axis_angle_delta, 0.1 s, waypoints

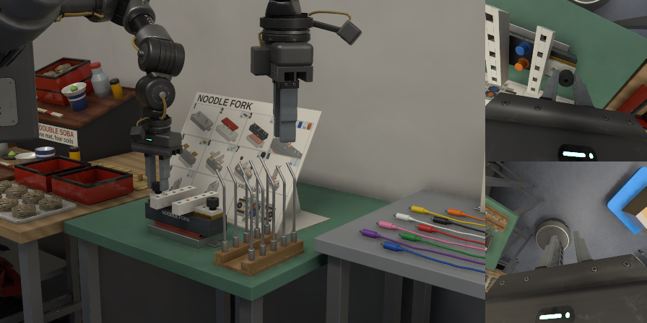R 440 -401 351, -1 0 -100, -17 -99 0, 28. L 408 255 104, 0 0 -100, -59 81 0, 26. Base. Camera 65 -1295 549, 32 92 -24, 94 -33 0

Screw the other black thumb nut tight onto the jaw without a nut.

right position: 0.0 0.0 0.0
left position: 0.0 0.0 0.0; rotation: 0.00 0.00 -1.00 13.9; gripper: 3.1
base: -0.1 0.0 0.0
